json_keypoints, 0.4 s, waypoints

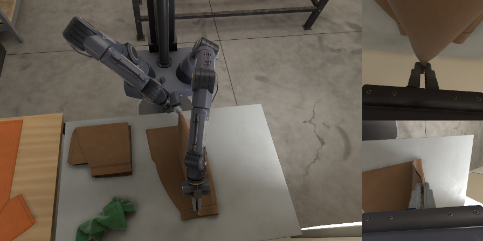R 349 32 1012, -1 50 -86, 0 86 50, 4. L 772 67 913, 71 0 -71, 0 100 0, 8. Base. Camera 885 -59 1998, -44 9 -89, 12 99 4
{"right": {"points": [350.1, -28.5, 1115.2, 349.1, 21.7, 1005.5, 349.1, 42.3, 1017.6]}, "left": {"points": [687.0, 67.2, 997.5, 771.8, 81.5, 912.6, 771.8, 53.4, 912.6]}, "base": [0.0, 0.0, 0.000]}

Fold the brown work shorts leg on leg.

{"right": {"points": [350.1, -26.0, 1115.5, 349.1, 25.4, 1006.5, 349.0, 43.3, 1017.0]}, "left": {"points": [687.1, 69.8, 997.5, 771.9, 81.9, 912.5, 771.9, 57.5, 912.6]}, "base": [0.0, 1.5, 0.000]}
